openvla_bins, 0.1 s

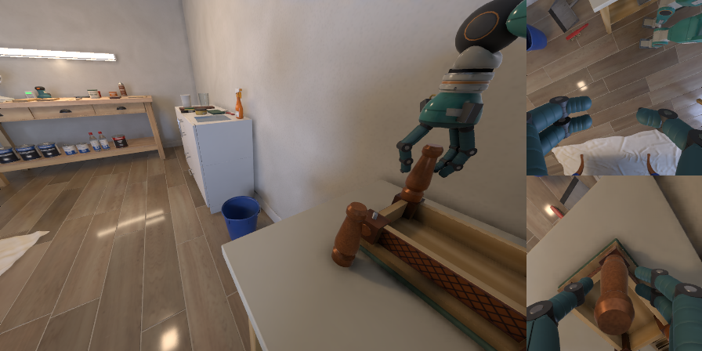R 348 -19 381, 0 88 47, 99 6 -11, 51, tips 0 -35 145, 12 33 147, -12 34 146. L -302 -109 126, 0 88 47, 4 47 -88, 48, tips 0 33 130, 12 -32 131, -12 -32 130. Base. Head 0 28. Camera 1068, 0 -88 -47

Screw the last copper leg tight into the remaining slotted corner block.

128 116 121 128 128 128 104 128 128 128 128 128 128 128 128 128 128 128 128 128 128 128 98 128 128 128 128 128 128 128 128 128 128 128 128 128 128
